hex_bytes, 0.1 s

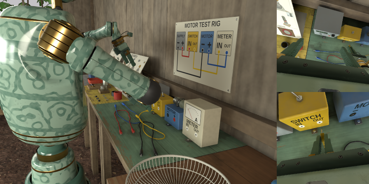R 52 359 1022, 60 77 22, 36 -1 -93, 10. L -48 153 1216, 45 87 17, 35 0 -94, 110. Base. Camera 406, 0 26 97, 100 0 0

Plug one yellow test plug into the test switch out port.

84A7FE8228037A6803FFF800800800800800800000800800800
